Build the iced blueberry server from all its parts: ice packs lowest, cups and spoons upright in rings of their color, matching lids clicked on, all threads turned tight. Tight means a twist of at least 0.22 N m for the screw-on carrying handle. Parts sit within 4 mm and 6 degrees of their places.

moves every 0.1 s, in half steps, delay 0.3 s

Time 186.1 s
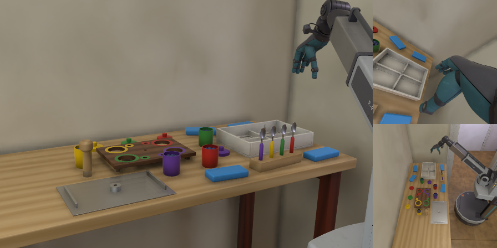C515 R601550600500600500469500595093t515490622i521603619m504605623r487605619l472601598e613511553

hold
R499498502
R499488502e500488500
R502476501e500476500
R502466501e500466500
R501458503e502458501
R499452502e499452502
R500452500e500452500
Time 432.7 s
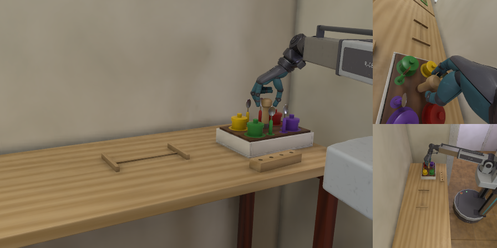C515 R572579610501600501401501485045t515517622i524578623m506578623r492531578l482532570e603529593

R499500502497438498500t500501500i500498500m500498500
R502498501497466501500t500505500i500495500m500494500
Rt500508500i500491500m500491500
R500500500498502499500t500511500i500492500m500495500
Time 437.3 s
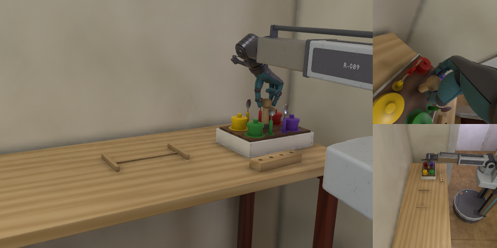C515 R572579611500600499572500569046t514517622i524577623m506579623r492528569l482531561e566528566

R502500501502398501500
R502500501502398501500r500501501l500501502
R503500502501398503500
R503500502499398502500
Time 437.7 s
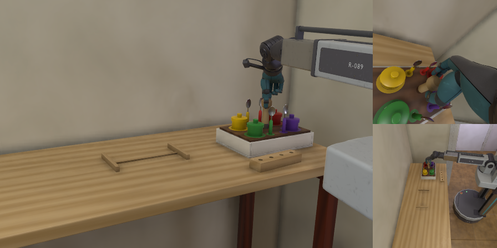C515 R572579610501600499503501600046t515517622i524578623m506578623r491531578l482532569e583529559

R503500502499396502500
R501498503499396502500l500500501
R501498503499396502500
R501500503499396502500
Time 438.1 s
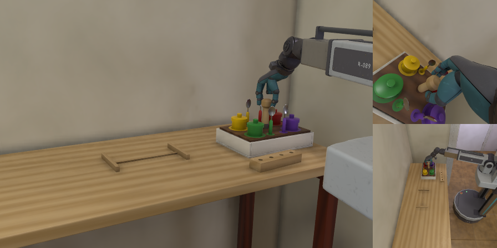C515 R572580610501600500432501573046t515517622i524578623m506578623r491532578l482532570e599529568

R501500503499396502500
R499500502497398501500
R502500501497398501500
R502500501497400501500
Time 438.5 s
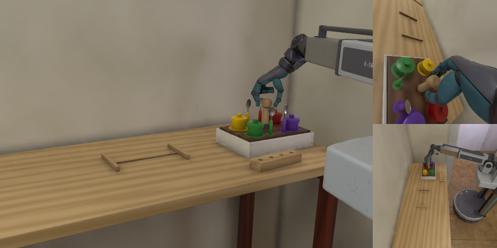C515 R572579610501600501400501504046t515517622i524578623m506578623r491532578l482532570e604528587

R501498503497416501500
R499498502497438498500t500501500i500497500m500497500
R500498500497466498500t500505500i500493500m500494500
Rt500508500i500490500m500491500
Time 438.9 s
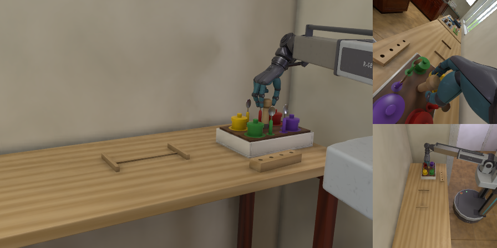C515 R572579610499600501421500438046t515517622i524578623m506578623r491532578l482532570e597528605

R502500501500500500500t500511500i500493500m500494500
R502500501500504500500t500509500i500497500m500494500
R502500501500518500500t501505499i499493499m500495499
R502500501500536500500t503521493i498484497m499487495r500499496l501500497
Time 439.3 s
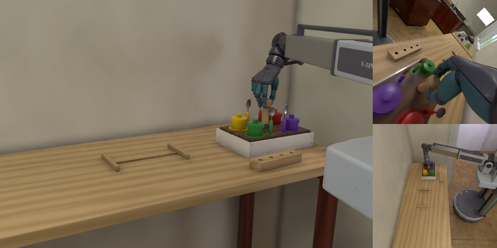C515 R572579610500600500431500428033t515523622i524571623m506571623r491532578l482532570e593528608

R502500501499564502500t505532486i497478494m499481492l502499496
R502500501499588502500t505533485r500499496
R502500501500598500500t505536484i497476493m500480492r500499496l502500496
R500500500500602500500t505535485i497476494r500499496l502499496
